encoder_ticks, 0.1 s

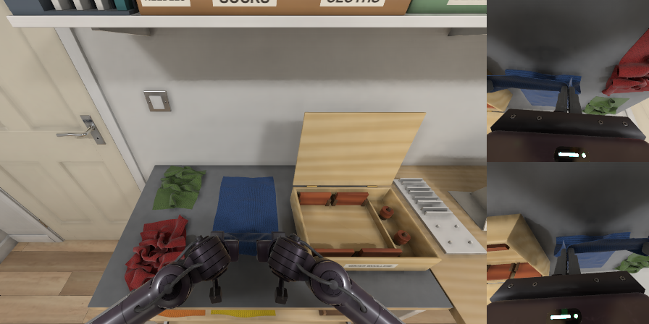R joints 3 32 -42 127 -12 -85 63, 417 -91 908, 52 -1 -85, 0 100 0, 2. L joints 9 32 -52 125 2 -86 56, 418 66 908, 52 0 -85, 1 100 0, 2. Torso joints 781. Base. Head 0 42. Camera 137 0 1499, 74 0 -67, 0 -100 0
2077,2417,1571,3491,1912,1086,2766,2,2147,2410,1459,3467,2074,1068,2680,2,781,0,0,2048,2047,2526

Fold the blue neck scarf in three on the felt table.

2113,2448,1547,3515,1919,1087,2792,1,2193,2436,1429,3489,2077,1065,2709,1,781,0,0,2048,2048,2527
